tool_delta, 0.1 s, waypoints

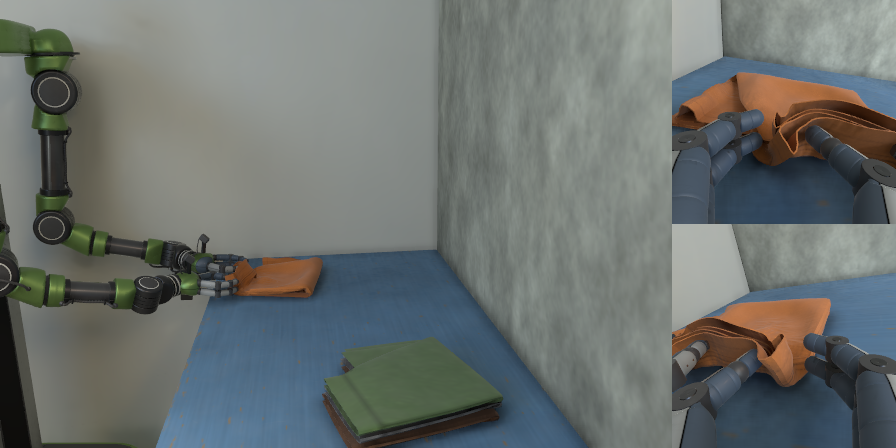R -303 568 1652, 95 10 30, 29 7 -95, 36, tips 0 -27 146, 12 26 147, -12 26 147. L -296 568 1788, 99 10 -6, -5 -7 -100, 37, tips 0 28 145, 12 -26 146, -12 -27 146. Base. Camera 1408, -1 24 97, 100 3 0

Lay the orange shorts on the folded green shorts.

R500501499499498500506t500496500i500504500m500504500 L500498499499498500507t500504500i500496500m500496500 B499500500
